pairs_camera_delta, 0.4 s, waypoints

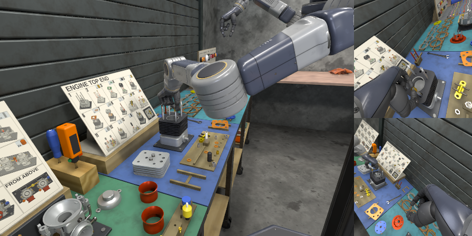R 272 -452 1076, 3 98 20, -100 1 8, 7, tips 15 31 124, 15 63 126, 7 44 74, -10 40 66, -21 39 60. L -9 -32 854, 15 87 47, 44 36 -82, 1, tips 18 -35 106, 18 -57 108, 7 -45 63, -10 -43 56, -22 -42 51. Base. Camera 457, -4 -93 -37

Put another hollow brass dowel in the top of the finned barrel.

R: grip=+1 thumb thumb_x=+0 thumb_y=+0 thumb_z=+0 index index_x=+0 index_y=+0 index_z=+0 middle middle_x=+0 middle_y=+0 middle_z=+0 ring ring_x=+0 ring_y=+0 ring_z=+0 little little_x=+0 little_y=+0 little_z=+0 | L: position x=+1 y=+8 z=+3 grip=-1 thumb thumb_x=+3 thumb_y=-22 thumb_z=-14 index index_x=+5 index_y=+21 index_z=-17 middle middle_x=+0 middle_y=+0 middle_z=+0 ring ring_x=+0 ring_y=+1 ring_z=+0 little little_x=+0 little_y=+0 little_z=+1 | base forward=+0 left=+0 turn_left=+0.0
